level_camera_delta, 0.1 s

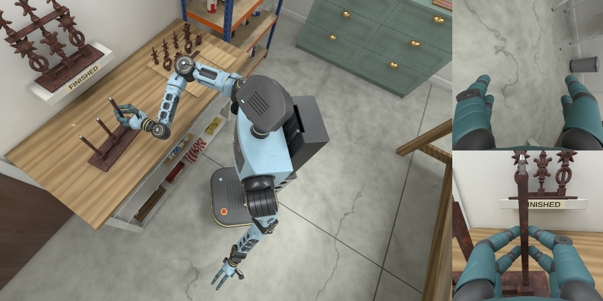R -425 837 577, -89 1 45, 45 0 89, 5, tips 19 -15 130, 19 6 130, -19 6 130, -19 -15 130. L 79 1401 -142, -34 70 -63, -65 -66 -38, 112, tips 19 66 131, 19 -66 131, -19 -66 131, -19 66 131. Base. Camera 1827, 6 90 43, 100 -7 0

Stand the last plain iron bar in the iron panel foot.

R500520500500500500495t500525487i500462468m500465473r500538475 L500500500500500500500r500500500 B500500500
